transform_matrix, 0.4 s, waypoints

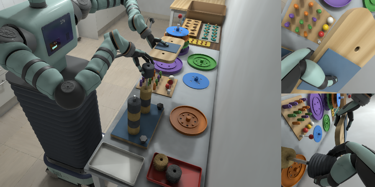R 485 48 286, 62 -17 -77, 26 97 0, 48, tips 13 10 104, 18 70 105, 3 70 105. L 525 260 295, 99 -16 0, 0 0 100, 15, tips 12 -26 104, 17 -53 106, 3 -53 105. Base. Camera 672 -655 787, -21 71 -67, 95 32 4
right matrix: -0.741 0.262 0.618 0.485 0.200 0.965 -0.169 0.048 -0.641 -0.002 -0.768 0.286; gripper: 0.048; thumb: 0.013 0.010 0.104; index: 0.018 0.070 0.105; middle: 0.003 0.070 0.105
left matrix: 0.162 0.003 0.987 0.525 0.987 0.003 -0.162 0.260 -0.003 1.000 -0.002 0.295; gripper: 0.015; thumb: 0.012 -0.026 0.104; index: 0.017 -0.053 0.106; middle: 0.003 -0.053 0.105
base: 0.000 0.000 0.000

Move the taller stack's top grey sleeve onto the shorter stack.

right matrix: -0.741 0.261 0.619 0.485 0.200 0.965 -0.168 0.047 -0.641 -0.001 -0.767 0.274; gripper: 0.033; thumb: 0.014 0.026 0.102; index: 0.017 0.059 0.104; middle: 0.003 0.064 0.104
left matrix: 0.162 0.002 0.987 0.524 0.987 0.002 -0.162 0.259 -0.003 1.000 -0.002 0.296; gripper: 0.000; thumb: 0.013 -0.039 0.100; index: 0.017 -0.042 0.102; middle: 0.004 -0.047 0.103
